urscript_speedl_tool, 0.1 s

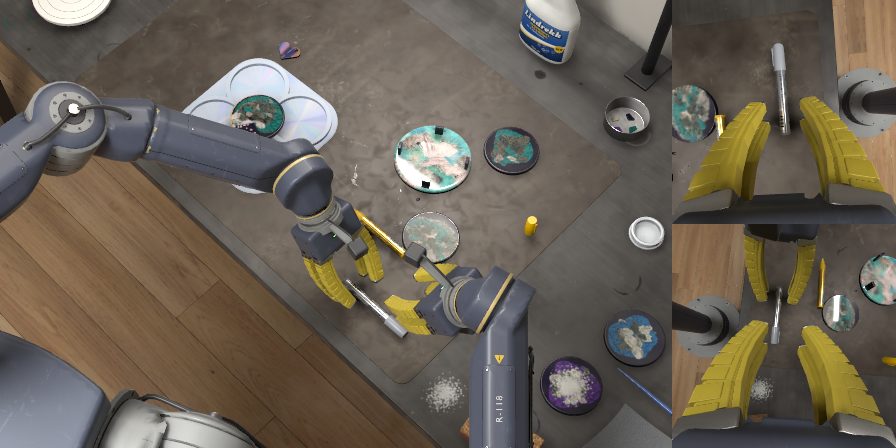R 83 1513 693, -43 80 43, 71 0 71, 41. L 3 1599 750, 36 86 -36, -70 0 -71, 41. Camera 1634, -2 88 47, 100 2 0

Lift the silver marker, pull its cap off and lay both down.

speedl(in_tool([0.000, 0.000, 0.000, 0.00, 0.00, 0.00]), a=5) # right
rq_move(163) # right
speedl(in_tool([-0.004, -0.007, 0.064, 0.00, 0.00, 0.00]), a=5) # left
rq_move(186) # left
